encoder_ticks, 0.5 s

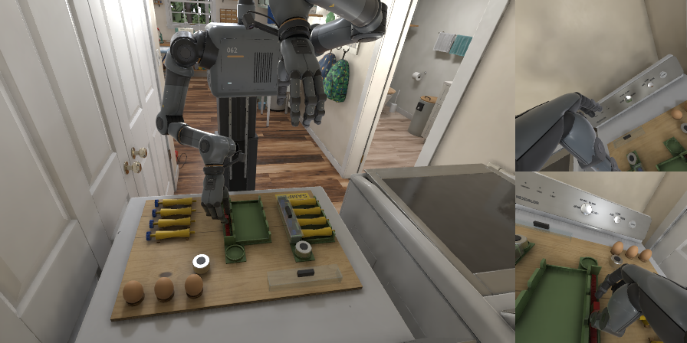R joints -7 20 -30 115 -9 -72 71, 485 -164 970, 5 27 -96, 86 -50 -9, 13, tips 17 26 123, 25 67 125, 6 44 74, -13 41 65. L joints 102 42 -70 79 -106 82 -120, 605 -37 1359, 0 0 -100, -100 0 0, 96, tips 17 13 122, 29 -106 123, 6 -107 125, -18 -107 121. Torso joints 852. Base. Camera 1093 -257 1546, -80 25 -55, 27 96 5
1970,2279,1705,3354,1942,1223,2854,13,17,26,123,25,67,125,6,44,74,-13,41,65,3210,2526,1246,2949,845,2985,681,96,17,13,122,29,-106,123,6,-107,125,-18,-107,121,852,0,0,2048

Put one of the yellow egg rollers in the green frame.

1982,2278,1717,3405,1957,1163,2835,13,17,26,123,26,67,125,6,44,74,-13,40,67,3210,2527,1246,2949,845,2985,681,96,17,13,122,29,-106,123,6,-107,125,-18,-107,121,852,0,0,2048
